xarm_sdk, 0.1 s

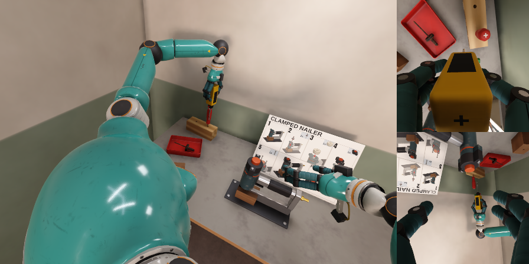R 471 -95 364, 15 84 -53, -98 18 1, 84, tips 0 -52 146, 12 50 147, -12 49 147. L 468 474 311, -1 3 -100, 93 36 0, 36, tips 0 27 145, 12 -27 147, -12 -25 147. Base. Camera 26 -300 754, 35 71 -61, 92 -38 8
right.set_servo_cartesian([470.8, -95.4, 363.6, 179.3, 58.2, -101.2])
right.set_gripper_position(567)
right.move_thumb(0.0, -51.5, 145.9)
right.move_index(11.5, 49.9, 146.7)
right.move_middle(-11.5, 49.5, 147.0)
left.set_servo_cartesian([468.3, 474.2, 311.2, -179.9, -1.6, 111.1])
left.set_gripper_position(243)
left.move_thumb(0.0, 27.1, 145.2)
left.move_index(11.5, -27.0, 147.5)
left.move_middle(-11.5, -25.2, 147.1)
base.move(0.0, 0.0, 0.0)

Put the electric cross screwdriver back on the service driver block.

right.set_servo_cartesian([470.3, -95.4, 364.2, 179.4, 58.2, -101.1])
right.set_gripper_position(568)
right.move_index(11.5, 50.2, 146.7)
right.move_middle(-11.5, 49.4, 147.4)
left.set_servo_cartesian([463.0, 524.5, 295.2, -179.9, -1.6, 115.1])
left.set_gripper_position(145)
left.move_thumb(0.0, 3.9, 136.6)
left.move_index(11.5, -5.8, 140.7)
left.move_middle(-11.5, -6.6, 140.7)
